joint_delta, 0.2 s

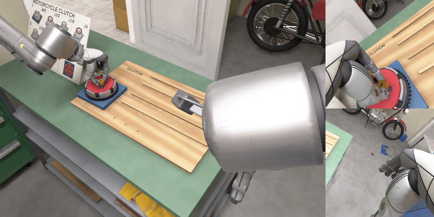R joints 82 93 -57 115 -93 75 -135, 535 -318 304, 0 0 -100, 100 0 0, 104, tips 9 -10 133, 25 112 135, 7 113 135, -11 113 131. L joints 76 81 -94 136 40 -70 102, 570 301 93, -1 1 -100, -96 -26 1, 5, tips 16 -34 134, 18 -63 135, 7 -47 73, -11 -44 64. Torso joints 585. Camera 283 -391 659, 45 55 -71, 76 -65 -2

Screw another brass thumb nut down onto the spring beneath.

R500499500500499501501500 L494513501498492536466495t501482495i502516494m500500497r500499498
